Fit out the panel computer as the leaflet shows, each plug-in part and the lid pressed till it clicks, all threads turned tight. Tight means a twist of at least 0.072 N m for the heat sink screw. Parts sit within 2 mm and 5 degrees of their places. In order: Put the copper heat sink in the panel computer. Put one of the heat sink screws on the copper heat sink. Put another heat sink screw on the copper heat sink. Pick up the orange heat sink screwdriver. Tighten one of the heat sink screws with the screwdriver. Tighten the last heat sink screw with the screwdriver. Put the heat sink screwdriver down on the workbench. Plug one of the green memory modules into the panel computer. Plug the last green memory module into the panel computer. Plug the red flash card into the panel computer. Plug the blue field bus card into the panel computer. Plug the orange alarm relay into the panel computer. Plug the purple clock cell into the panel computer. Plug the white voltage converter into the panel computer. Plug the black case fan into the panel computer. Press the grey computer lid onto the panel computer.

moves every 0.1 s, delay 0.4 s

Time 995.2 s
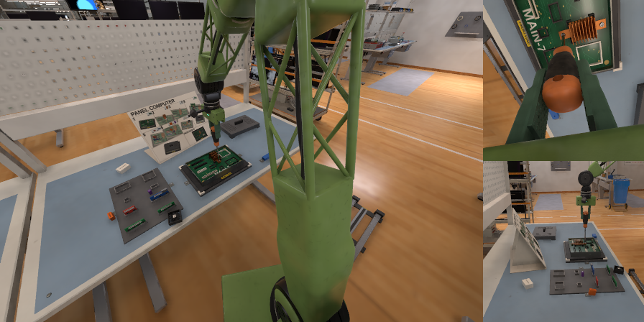C542 R466608410500600500443499582031e509479324

R500505500499542500500
R500505500500542500500
R500505500499542500500
R500505500499534500500
R500505500499519500500
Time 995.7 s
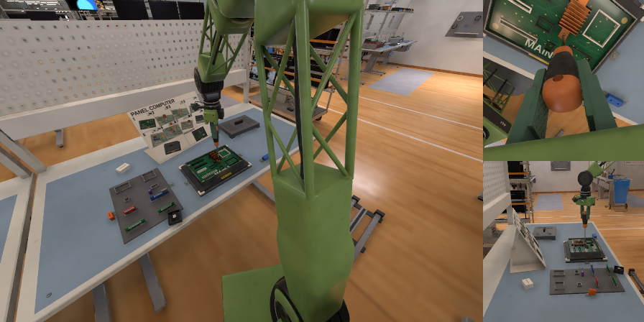C542 R466608410500600500517500599031e509479325

hold
hold
hold
R500502499
R500499499500498500500
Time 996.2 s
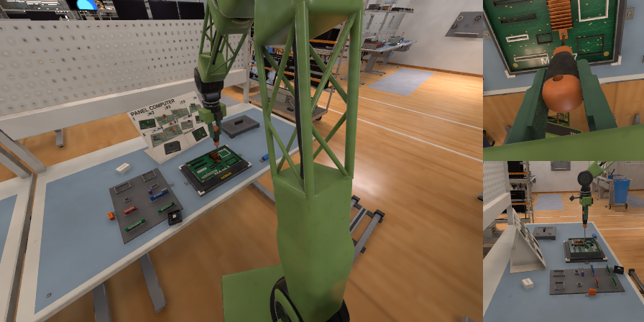C542 R466608410500600500570500571031e509479325

R500499499500483500500
R500499500499468500500
R500499500499461500500
R500500499499459500500
R500500499500459500500
R500500500500459500500
